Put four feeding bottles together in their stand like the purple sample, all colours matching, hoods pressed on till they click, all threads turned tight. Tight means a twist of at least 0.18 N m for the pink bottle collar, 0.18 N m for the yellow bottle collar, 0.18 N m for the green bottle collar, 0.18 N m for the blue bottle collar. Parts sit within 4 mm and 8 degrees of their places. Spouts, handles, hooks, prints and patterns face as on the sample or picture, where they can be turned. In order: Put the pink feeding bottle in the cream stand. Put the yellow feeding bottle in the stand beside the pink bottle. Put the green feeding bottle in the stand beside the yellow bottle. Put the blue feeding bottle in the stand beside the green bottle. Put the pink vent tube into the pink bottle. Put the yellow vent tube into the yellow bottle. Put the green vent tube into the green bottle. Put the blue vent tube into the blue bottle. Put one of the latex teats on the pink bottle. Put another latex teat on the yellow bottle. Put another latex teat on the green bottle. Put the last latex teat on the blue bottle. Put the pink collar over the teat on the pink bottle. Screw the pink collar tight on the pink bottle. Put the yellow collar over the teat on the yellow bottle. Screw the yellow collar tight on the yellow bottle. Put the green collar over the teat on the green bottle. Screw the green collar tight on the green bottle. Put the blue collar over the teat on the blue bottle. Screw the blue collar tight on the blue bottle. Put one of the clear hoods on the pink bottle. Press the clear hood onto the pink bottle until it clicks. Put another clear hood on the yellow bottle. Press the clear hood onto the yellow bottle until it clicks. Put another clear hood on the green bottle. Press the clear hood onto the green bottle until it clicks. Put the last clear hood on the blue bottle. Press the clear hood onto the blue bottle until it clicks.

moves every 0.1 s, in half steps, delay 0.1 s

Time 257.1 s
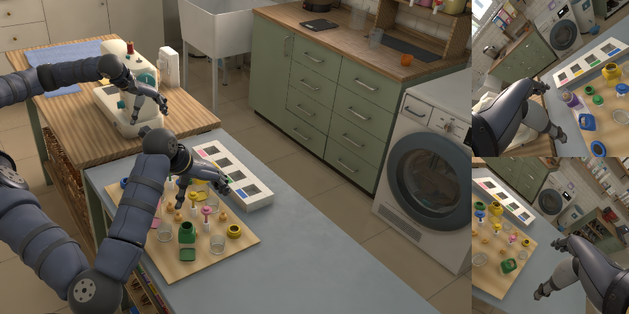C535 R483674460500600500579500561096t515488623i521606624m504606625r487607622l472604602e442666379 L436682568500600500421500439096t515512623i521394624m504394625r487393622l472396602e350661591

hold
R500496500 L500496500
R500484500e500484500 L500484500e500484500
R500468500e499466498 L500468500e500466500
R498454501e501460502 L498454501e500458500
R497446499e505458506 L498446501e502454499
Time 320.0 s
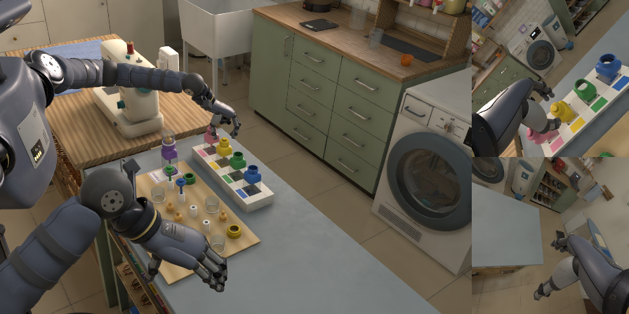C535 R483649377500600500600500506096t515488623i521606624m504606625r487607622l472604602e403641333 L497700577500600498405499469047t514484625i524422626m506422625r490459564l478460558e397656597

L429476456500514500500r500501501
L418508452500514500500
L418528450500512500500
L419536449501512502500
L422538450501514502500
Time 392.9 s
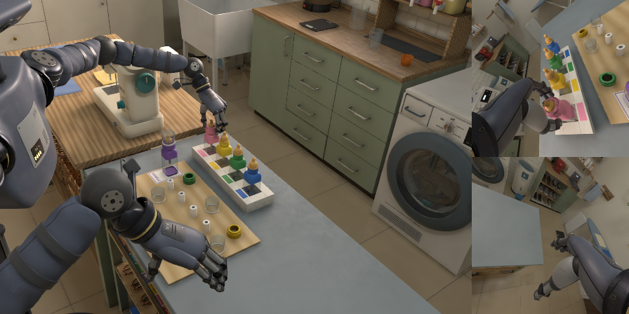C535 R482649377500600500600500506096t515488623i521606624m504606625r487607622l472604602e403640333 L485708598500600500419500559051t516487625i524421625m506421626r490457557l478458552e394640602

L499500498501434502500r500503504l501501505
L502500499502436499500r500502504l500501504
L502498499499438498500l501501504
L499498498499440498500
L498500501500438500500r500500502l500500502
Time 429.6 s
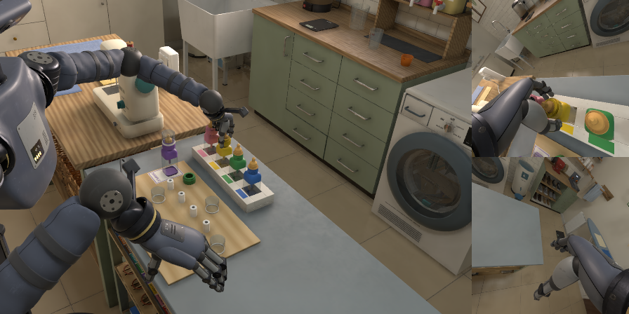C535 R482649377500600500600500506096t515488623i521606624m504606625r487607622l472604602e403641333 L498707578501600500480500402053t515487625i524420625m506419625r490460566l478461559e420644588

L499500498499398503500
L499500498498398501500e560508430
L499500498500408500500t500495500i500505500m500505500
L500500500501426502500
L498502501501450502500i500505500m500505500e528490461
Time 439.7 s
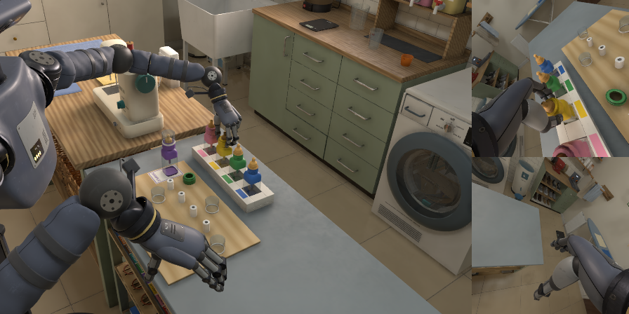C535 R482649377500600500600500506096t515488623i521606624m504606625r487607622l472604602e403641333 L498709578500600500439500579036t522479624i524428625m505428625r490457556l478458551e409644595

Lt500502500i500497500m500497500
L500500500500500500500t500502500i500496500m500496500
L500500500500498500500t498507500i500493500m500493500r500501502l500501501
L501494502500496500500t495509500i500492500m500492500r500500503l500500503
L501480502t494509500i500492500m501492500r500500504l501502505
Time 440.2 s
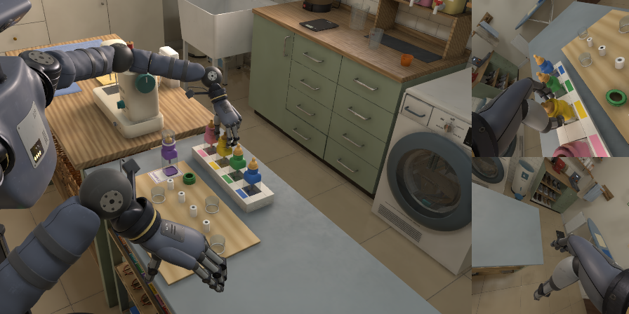C535 R482649377500600500600500506096t515488623i521606624m504606625r487607622l472604602e403641333 L498709578500600500438500579049t523486625i523422625m505422625r490458557l478458552e409643596

L497458499499486498500t494504500r500501503l501503504
L495432498500462500500i500498500r500503504l501502503
L484422494500446500500r500503504l501501503
L464434479500440500500t499499500r500501505
L446458470500440500500r500500502
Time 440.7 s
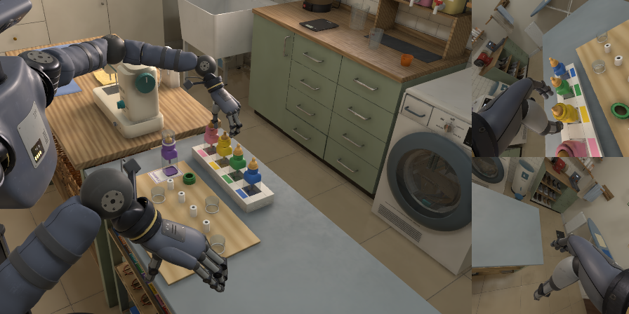C535 R483649377500600500600500506096t515488623i521606624m504606625r487607622l472604602e403641333 L496695577500600500421500561061t516491625i523416625m506416625r490460563l479461557e401637600

L439496464498442501500r500500502l500500502
L439526462498444501500r500500501l500500501
L440544461498444501500
L444552464500442500500
L448562469500440500500
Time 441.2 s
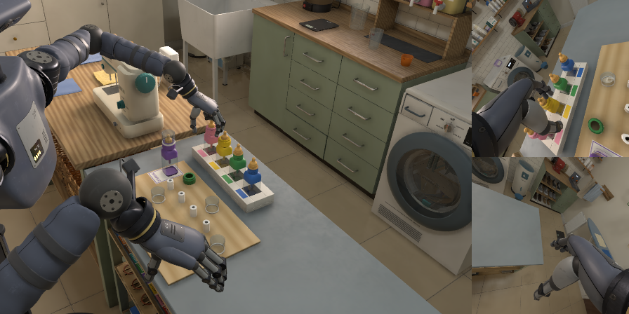C535 R482649377500600500600500506096t515488623i521606624m504606625r487607622l472604602e403641333 L480696568500600500401500510060t515491625i523416625m506416625r490460566l479461560e385632605

L454570473500440500500
L464576479500440500500e535532490
L475578485499440498500e550538484
L487576491499446498500
L493572494500452500500
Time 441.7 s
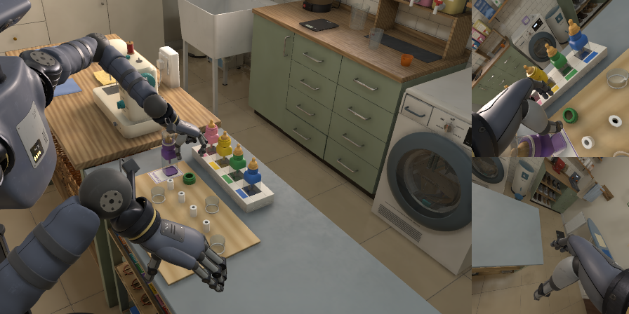C535 R482649377500600500600500506096t515488623i521606624m504606625r487607622l472604602e403641333 L468715561500600500411500455060t515491625i523416625m506416625r490460566l479461560e391639603

L497556497500466500500
L499536498
L500518500
L498508501
hold
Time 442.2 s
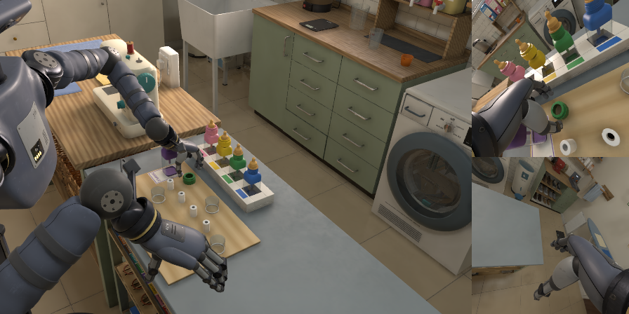C535 R482649377500600500600500506096t515488623i521606624m504606625r487607622l472604602e403641333 L467728560500600500425500434060t515491625i523416625m506416625r490460566l479461560e398648599

hold
hold
L500510500
L501520502
L500528500
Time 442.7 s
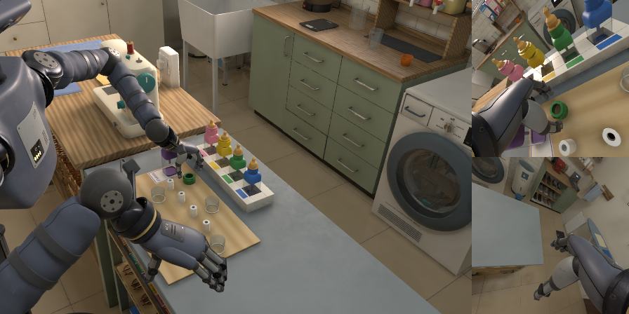C535 R482649377500600500600500506096t515488623i521606624m504606625r487607622l472604602e403641333 L467730560500600500424500434060t515491625i523416625m506416625r490460566l479461560e398648599

L498534501t500496500i500504500m500504500
L498528501i500505500m500505500
L500518500t500495500m500505500
L500510500t499496500i500505500m500505500
Lt499496500i500505500m500505500
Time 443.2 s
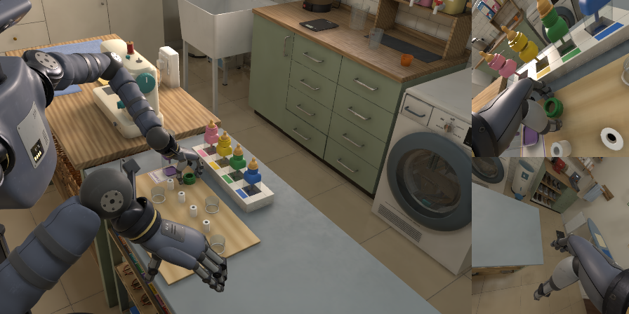C535 R482649377500600500600500506096t515488623i521606624m504606625r487607622l472604602e403641333 L467737560500600500424500434051t516487625i523420625m506421625r490460566l479461560e400652597

Lt500496500i500505500m500505500
Lt500496500i500505500m500505500
Lt500496500i500505500m500505500
Lt500501500i500505500m500501500
L500498500500498500500t500498499i500501499m500501499
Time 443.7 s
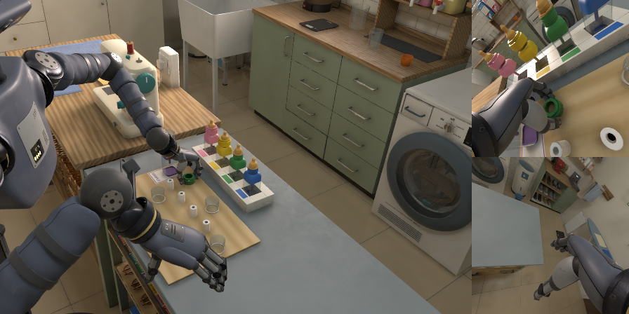C535 R482649377500600500600500506096t515488623i521606624m504606625r487607622l472604602e403641333 L467737560500600500424500434041t515483625i524427626m506427626r490460566l479461560e400652597

L500496500500496500500t501492499i500502499m500503499r500499499l500500499
L500482500500492500500t501486498i500503499m500505498r500500497l501500497
L500464500500486500500i499505499e507486501
L500434500500468500500i499506499m500506498r500500497e513482500
L500408500501450502500r500500497l501499497e521484497
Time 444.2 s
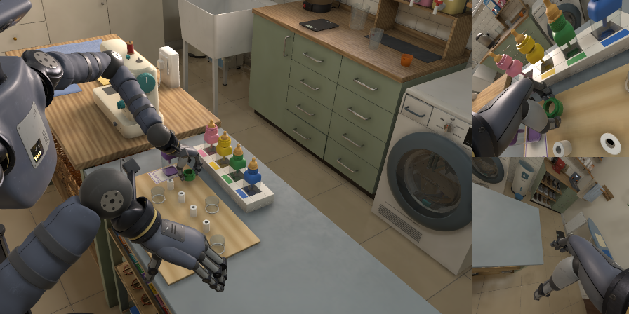C535 R482649377500600500600500506096t515488623i521606624m504606625r487607622l472604602e403641333 L467731560500600500431500427039t515482624i524427625m506427625r490460563l479461557e400650597

L499396498501442502500e530484493
L502392499501440502500m500506499r500500497e535484490
L508392498500440500500r500500497l500500498e542484485
L517396499500440500500e554476478
L539412498499442503500r500499497l500500498e570454470
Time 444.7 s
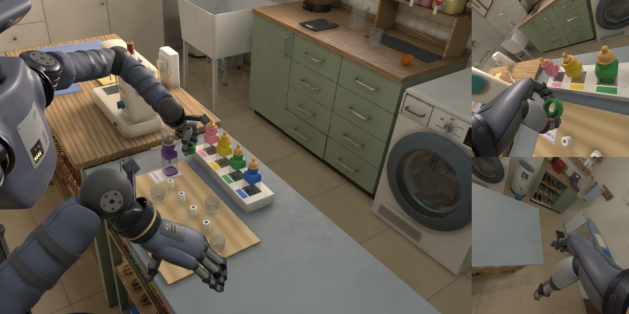C535 R482649377500600500600500506096t515488623i521606624m504606625r487607622l472604602e403641333 L468702560501600500480500402039t515482624i523428625m506427625r490460559l479460554e408646595

L559428495499446503500e583428460
L579446495501444502500e588422447
L595466496501442502500r499499499l500499499e590446428
L599480496500444500500e582468420
L593490497502450499500e576484412
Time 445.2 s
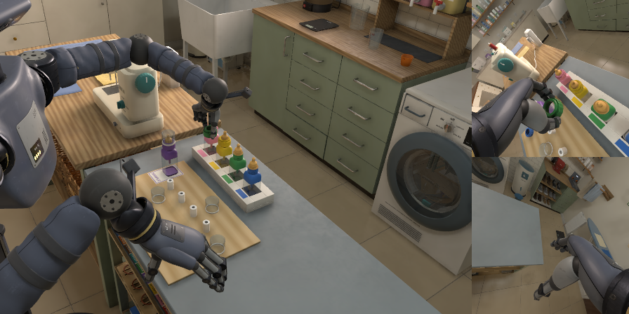C535 R482649377500600500600500506096t515488623i521606624m504606625r487607622l472604602e403640333 L489687559499600500534500406039t515482624i523428625m506427625r490459557l479460552e430630582

L582498497502454499500r500498499l500499499e565492411
L567512498499458498500e555500413
Re500498500 L557524500501462497500e548514408
L538528500501474497500e532520430
L516528501
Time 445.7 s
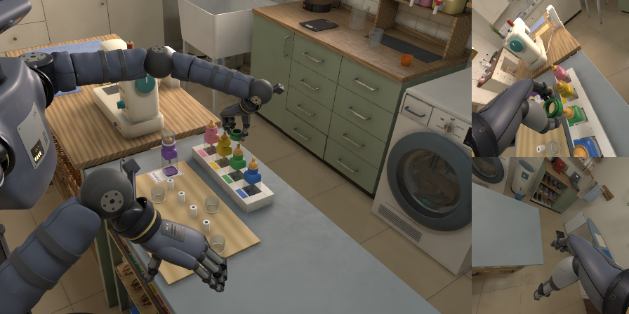C535 R483649377500600500600500506096t515488623i521606624m504606625r487607622l472604602e403641333 L508690558499600500568500427039t515482624i523428625m506427625r490457556l478458551e448629557

L502522504
L499508503500500500500
L499502503
hold
hold
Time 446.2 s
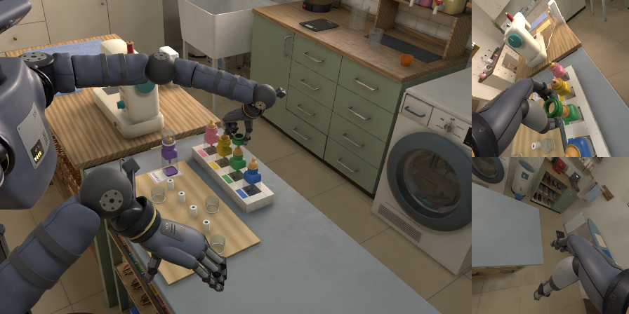C535 R482649377500600500600500506096t515488623i521606624m504606625r487607622l472604602e403641333 L509693559500600500570500428039t515482624i523428625m506427625r490457556l478458551e450632552

hold
hold
hold
hold
L501514502
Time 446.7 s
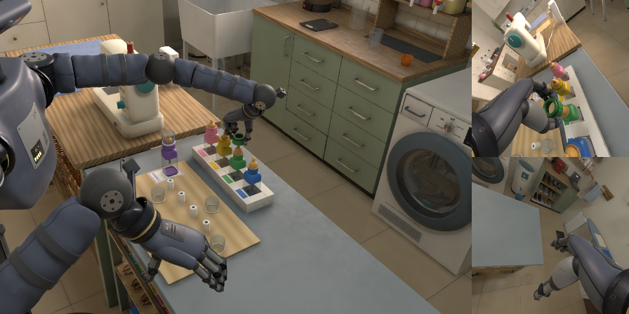C535 R482649377500600500600500506096t515488623i521606624m504606625r487607622l472604602e403641333 L509693559500600500570500428039t515482624i523428625m506427625r490457556l478458551e450632552

L502530504
L499542503
L499548503
L501540502
L500526500
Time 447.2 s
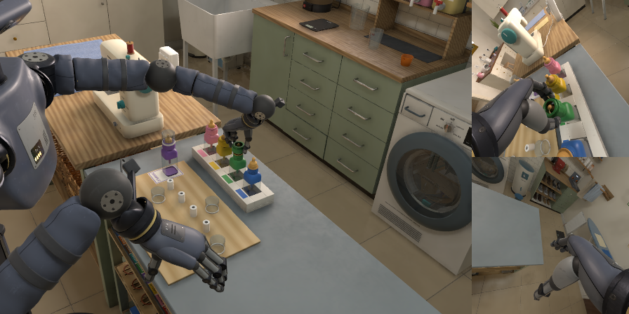C535 R482649377500600500600500506096t515488623i521606624m504606625r487607622l472604602e403641333 L509703559500600500570500428039t515482624i523428625m506427625r490457556l478458551e450637550

L499518498
L499518498
hold
hold
L501504502500526500500t500485497i500507499m500508497l500500501
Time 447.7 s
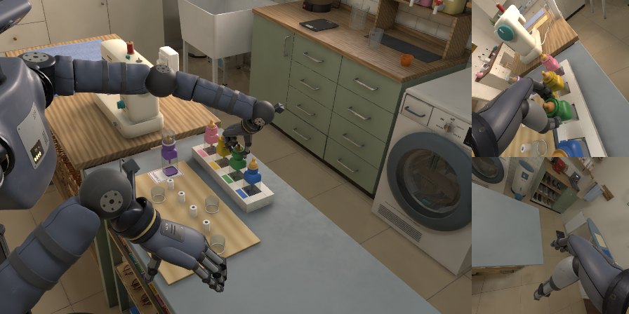C535 R482649377500600500600500506096t515488623i521606624m504606625r487607622l472604602e403641333 L509707559500600500570500428039t515482624i523428625m506427625r490457556l478458551e450640548

L501504502500554500500t501474493i499512497m500514495r500500501e481478559
L500504500500578500500t502466489i498517496m500518493
L500504500500594500500
L498504501500602500500t503467490r500500499e460468580
L498504501500604500500t503469491i498516496m499517494
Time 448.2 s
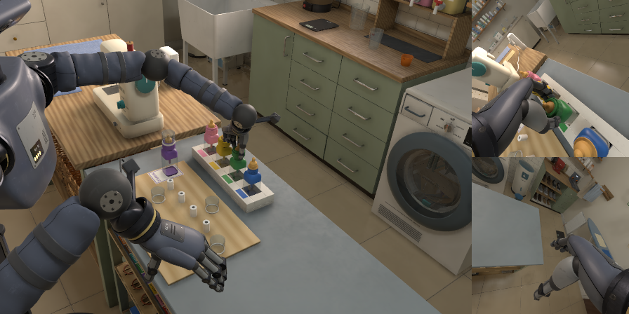C535 R482649377500600500600500506096t515488623i521606624m504606625r487607622l472604602e403641333 L510707559500600501503501400037t515480624i524428625m507427625r490457557l478458551e442632567

L499504498498602501500t502473492i499514497m499515495l501500499
L500504500498602501500t502478495i499511498m499512496e444480570
L498504501500604500500t501482496i499509498m500510497
L497504499500604500500t501484497i499508499m500509498
L497504499500602500500t501486498i499507499m500508498e445490552
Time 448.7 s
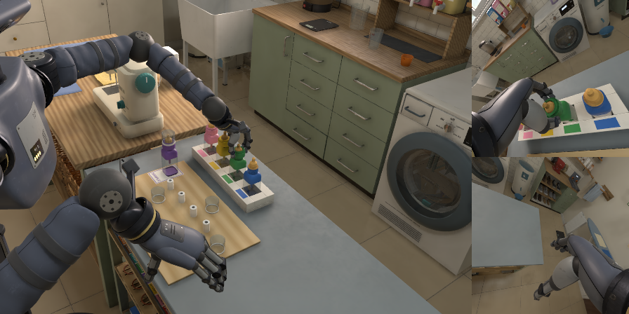C535 R482649377500600500600500506096t515488623i521606624m504606625r487607622l472604602e403641333 L510707559500600500424500434038t515481624i524428625m506427625r490457556l478458551e430628583

L498504501500600500500t501485497m500509497
L498504501500582500500t501482496i499509498m500511496e472482520
L498504501500562500500t501480496
L498504501500552500500t502476495i498511498m500513496
L498504501498550501500t502474493i498512497m499514495
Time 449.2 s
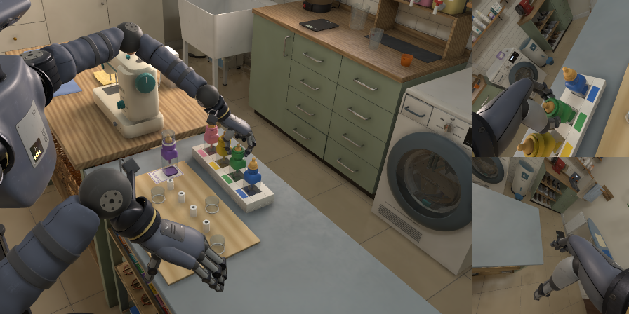C535 R482649377500600500600500506096t515488623i521606624m504606625r487607622l472604602e402640333 L509707559500600500400500506038t515481624i524429625m506428625r490457556l478458551e420624591

L499504503498550501500t502473493
L499504503500548500500t502474493e495532504
L501504502500548500500m500514496e491550504
L501504502500550500500e496558500
L498504501500560500500t502476494i499511498m500513496e507560490
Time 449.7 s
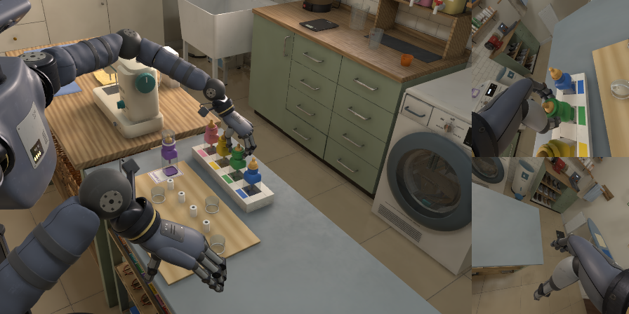C535 R482649377500600500600500506096t515488623i521606624m504606625r487607622l472604602e403641333 L509707559500600500413500550038t515481624i523429625m506428625r490457556l478458551e418630592

L498504501500572500500t501477495m500512496e522564477
L498504501498576501500t501485497i499507499m500508498
L498504501498570501500t500496500i500502500m500502500
L500504500498558501500t500501500i500499500m500499500
Lt500502500i500498500m500498500
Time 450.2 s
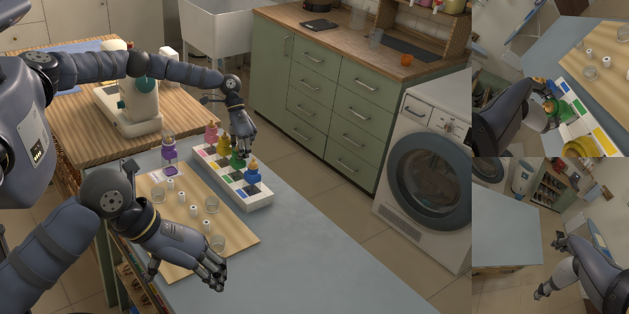C535 R482649377500600500600500506096t515488623i521606624m504606625r487607622l472604602e403641333 L509707559501600500460500592039t516482624i524428625m506428626r490457556l478458551e425642585

L498502501501498502500t499503500i500496500m500496500
L498500501501468502500t499504500i500494500m500494500r500500501l500500501
L499498503500446500500t499505500i500494500m500493500r500502504l500501503
L498496501500432500500t500503500r500501504l501503504e456472542
L500496500502424499500t500501500i500497500m500498500r500502507l501502505e464446536
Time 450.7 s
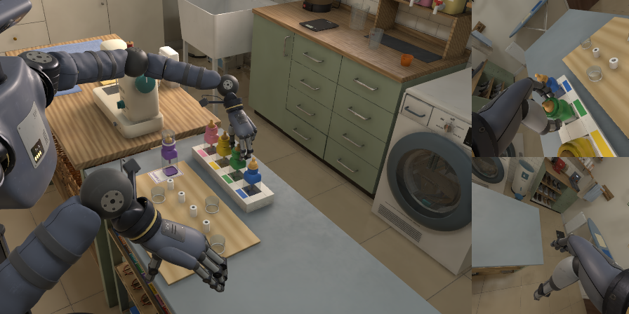C535 R482649377500600500600500506096t515488623i521606624m504606625r487607622l472604602e403641333 L509708559499600500441499581052t515488624i524421625m506420626r490458558l478459552e423643587

L502498499500428500500l500501503e478436523
L499498498497440499500t500499500i500499500r500500504l500500502
L500498500499446498500r500500502l500500502e498458505
L500500500500448500500r500500502
L500498500498446501500l500500502e504484498
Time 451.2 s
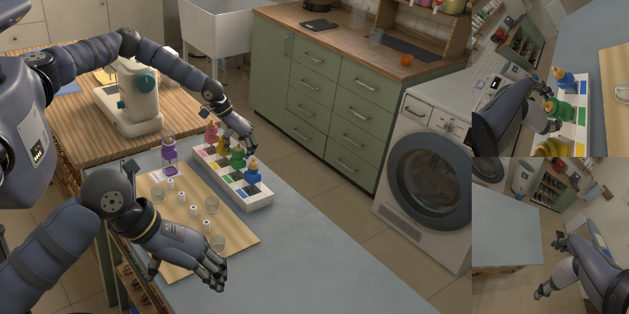C535 R482649377500600500600500506096t515488623i521606624m504606625r487607622l472604602e403641333 L509707559500600500406500533053t515487624i524419625m506419626r490459564l478461557e417629592

Re500500500 L500498500500444500500
L500498500500442500500r500500501l501500502
L502498499500438500500
L502502499500424500500
L503500501500410500500
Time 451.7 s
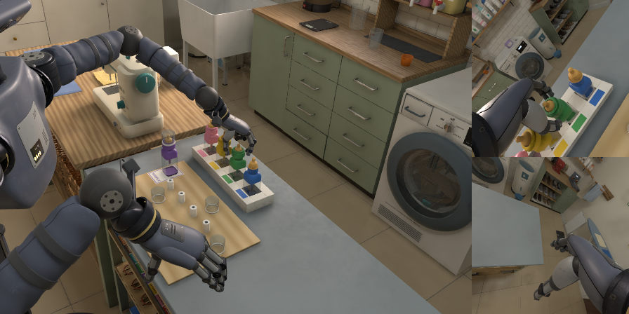C535 R482649377500600500600500506096t515488623i521606624m504606625r487607622l472604602e403641333 L509707559499600500403499477053t515487624i524419625m506419626r490460566l479461560e420627591

L502500499500402500500
L502500499500398500500e564510442
Re500500500 L500500500501396502500
L499500498501396502500
L499502498501398502500e556522426
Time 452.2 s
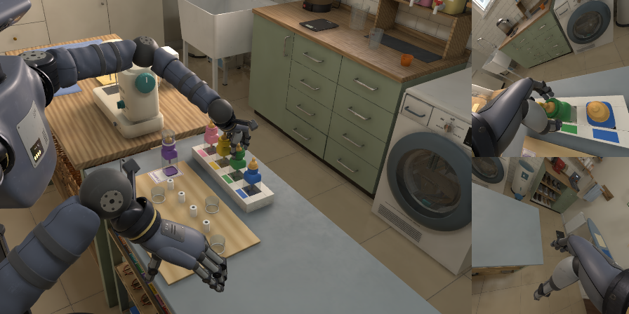C535 R482649377500600500600500506096t515488623i521606624m504606625r487607622l472604602e403640333 L509707559500600500462500408053t515487624i524419625m506419626r490460566l479461560e433630579

L500500500501398502500
L500500500500398500500
L497502499500402500500t500496500i500504500m500505500
L497500499498418501500t500495500i500505500
L499500498498440501500i500505500m500505500
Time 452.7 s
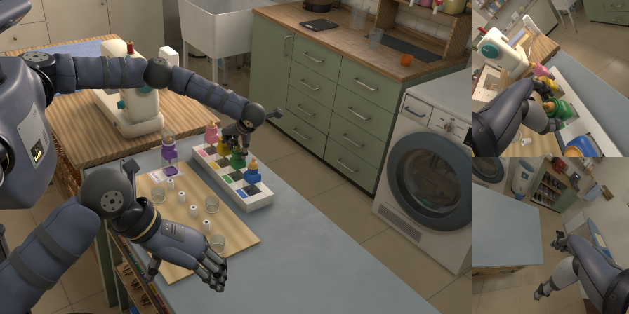C535 R482649377500600500600500506096t515488623i521606624m504606625r487607622l472604602e403641333 L509707559500600500553500415049t515486625i524421625m506422626r490460566l479461560e447638558

L498500501501468502500t500496500i500505500m500504500
Lt499500500i500501500m500501500
L501500502502498499500t500488498i499506499m500506498r500500499l500500499
L501500502t502472493i499513497m500513496r500500497l500500497
Lt504461486i498520495m500519493
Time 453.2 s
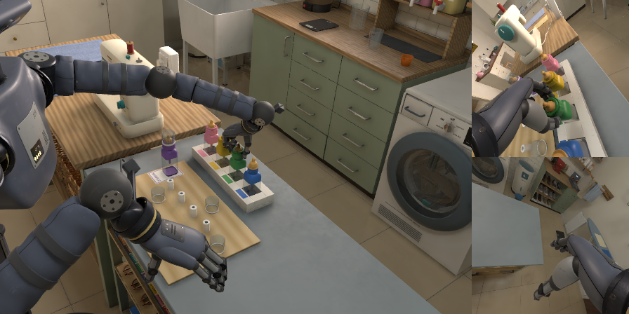C535 R482649377500600500600500506096t515488623i521606624m504606625r487607622l472604602e403641333 L509707559500600500570500429040t515481624i524426625m506426625r490460566l479461559e450641548

Lt503466489i498518496m500517494r500500497l501500497
Lt503470491m500516495r500500497l501499497
Lt502476494i498514498m500513497
L501498502t501482496i499510498m500509498r500500497l500500498
L501498502t501487497i499508498m500507498r500500497l500500498
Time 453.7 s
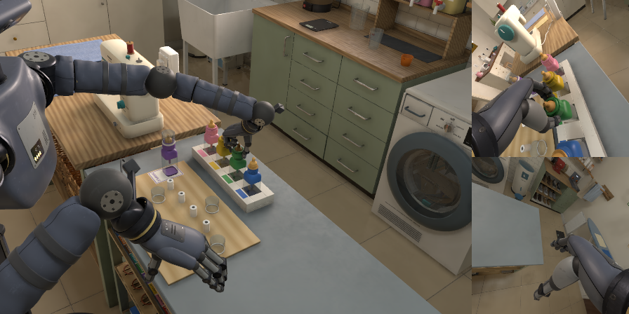C535 R482649377500600500600500506096t515488623i521606624m504606625r487607622l472604602e403641333 L509707559500600500570500429037t515479624i524426626m506427625r491460561l479460555e450641548

Lt500491499i499506499m500505499l500500498
Lt500493499i499504499m500504499r499499497l500499498
Lt500494499m500503499
Lt501495499i500503499m500502499r499498500l500499500
L500500500500514500500i500503500r500499501l500500501e493488519
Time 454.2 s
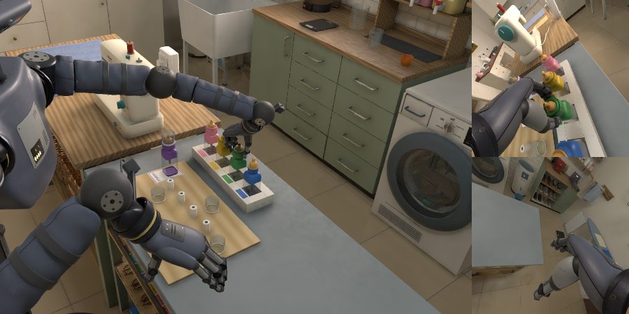C535 R482649377500600500600500506096t515488623i521606624m504606625r487607622l472604602e403641333 L509707559500600500570500429040t515482624i524426625m506427625r490459557l479459552e450641548

L500502500500540500500t501490498i500504499m500504499
L498502501498566501500t501485497i499507499m500506498
L499500503498586501500t501480496i499511498m500509498r500499499l500499499
L501500502500596500500t500480496r500499498e462470579
L500502500500600500500l500499498
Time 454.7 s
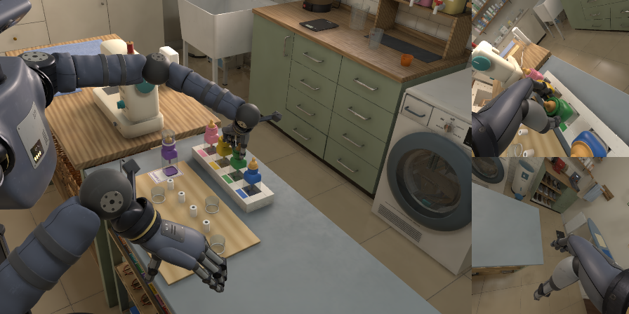C535 R482649377500600500600500506096t515488623i521606624m504606625r487607622l472604602e403641333 L510707559500600500521500402038t516480624i524427625m506428625r490458558l478459553e445636561

L499502498500602500500t500482496i499510498
L499502498499602498500t501484497i499508499m500507498r500499499e442476575
L499502498498600501500t501487498i499507499m500506498
L498502501498600501500t501488498i499506499
L500502500498602501500t500490499i499506499m500505499e439488554
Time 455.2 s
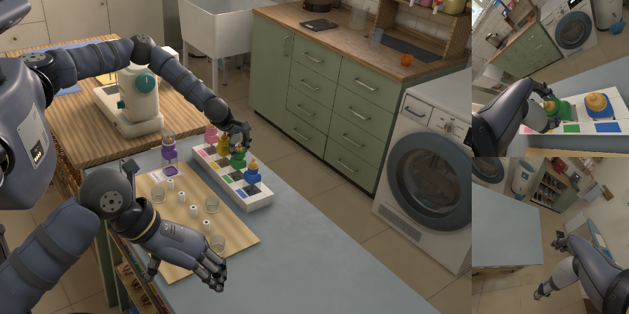C535 R482649377500600500600500506096t515488623i521606624m504606625r487607622l472604602e403641333 L509707559499600500431500428038t515481624i524427625m506428625r490457556l478458551e431630581

L499502498500602500500i499505499m500504499
Re497498499 L499502498499590498500t500490498e464482527
L500502500497570499500t500491498m500503499
L502502499498558501500i500505499
L500502500500554500500t500490498m500504499
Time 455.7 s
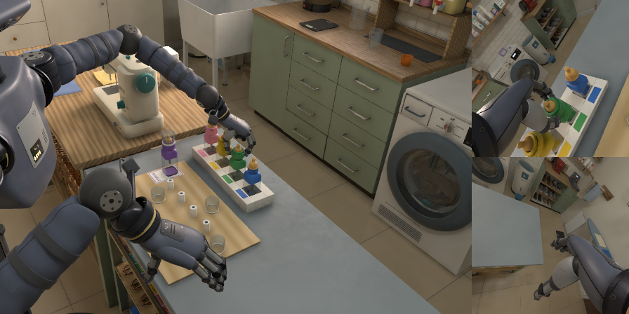C535 R482649377500600500600500506096t515488623i521606624m504606625r487607622l472604602e403640333 L509707559500600500400500501039t515481624i524426625m506427625r490457556l478458551e419626591

L501502502500552500500t500485498i499508499m500507499
L501502502500550500500t501481496i499510498m500508498
L500500500500552500500e498540501
L500500500500552500500t501484497i499508499m500507498
L500500500500560500500t500487498i499507499m500506499e508558490
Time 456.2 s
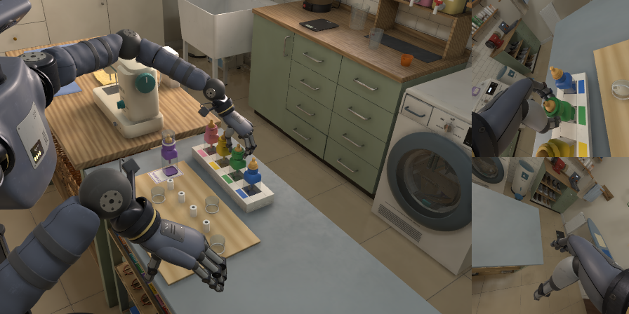C535 R482649377500600500600500506096t515488623i521606624m504606625r487607622l472604602e403641333 L509707559500600500413500548038t515480624i524427625m506428625r490457556l478458551e418630592

L501500497500572500500t500489498i499506499m500505499e520566476
L498502501500576500500t500492499i499504499m500504499
L500500500499572498500t500497500i500501500m500501500
L499500498499560498500t500501500i500499500m500499500
L499500498502532499500t500502500i500498500m500498500
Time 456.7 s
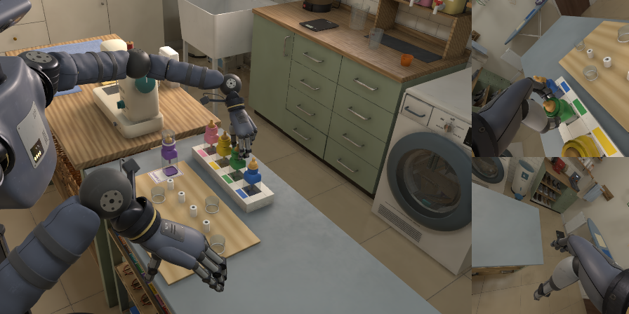C535 R482649377500600500600500506096t515488623i521606624m504606625r487607622l472604602e403641333 L509707559500600499459501591040t515482624i524426625m506427626r490457556l478458551e425643585

L500500500503502501500t500503500i500497500m500496500
L499498503500470500500t500504500i500495500m500494500
L499498503500446500500t500505500i500495500m500494500r500500503l500501501
L498500501500434500500r500502506l501502505
L500500500500428500500t500501500r500504505l500502504e458472537
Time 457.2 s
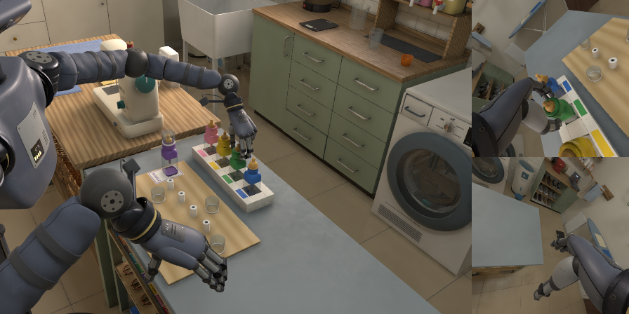C535 R482649377500600500600500506096t515488623i521606624m504606625r487607622l472604602e403641333 L509707559499600500442500582051t515487624i524420625m506420626r490457558l478459552e423643586

L500498500502428499500r500502505l501501506
L499498498500434500500r500500502
L499500498497440499500r500499503l501500504
L500500500500442500500r500500502l500500502e495476504
Re500498500 L500498500500440500500
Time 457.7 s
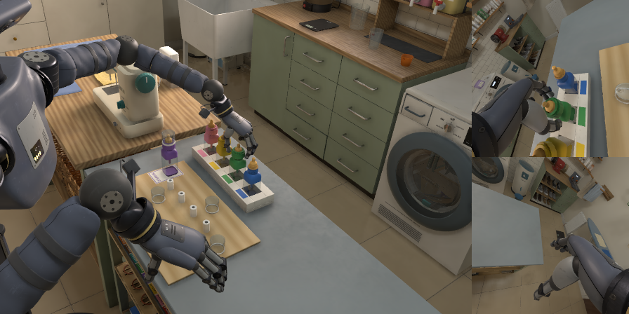C535 R482649377500600500600500506096t515488623i521606624m504606625r487607622l472604602e403641333 L509708559500600500405500532053t515487624i524419625m506419626r490459564l479461559e415636593

L502498499500438500500r500501501e509490496
L500502500500436500500
L504496498500428500500
L500500500500414500500
L503500501500404500500e549510462
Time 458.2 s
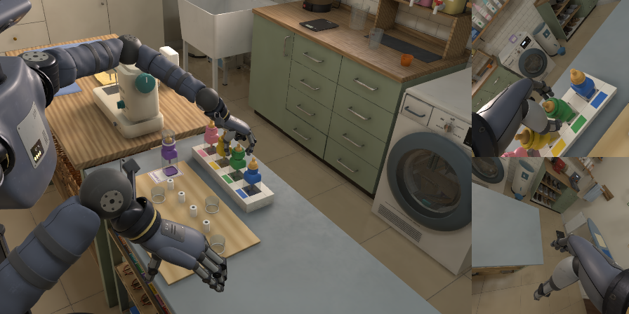C535 R482649377500600500600500506096t515488623i521606624m504606625r487607622l472604602e403641333 L509707559499600500405499469053t515487624i524419625m506419626r490460566l479461559e418634592

L500500500500400500500
L502500499502398499500
L500502500501396502500e567518430
L500500500501396502500
L500500500501398502500
